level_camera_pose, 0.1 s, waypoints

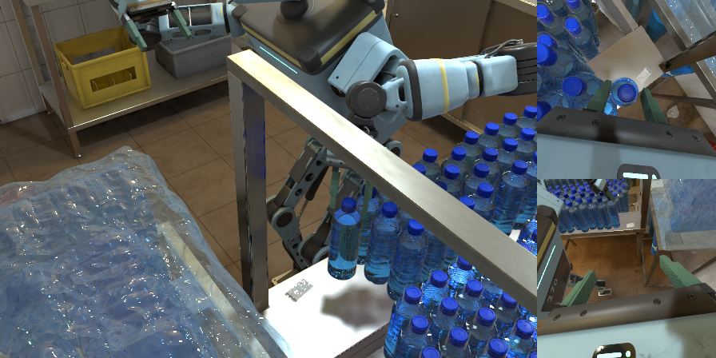R -249 582 1184, 49 59 -64, -75 -9 -66, 110. L 149 746 791, -13 86 -49, -97 -1 25, 52. Camera 949, -1 65 76, 100 1 0
R438646546549559436425491434110 L537686448487586451403499525052

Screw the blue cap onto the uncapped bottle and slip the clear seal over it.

L538674450
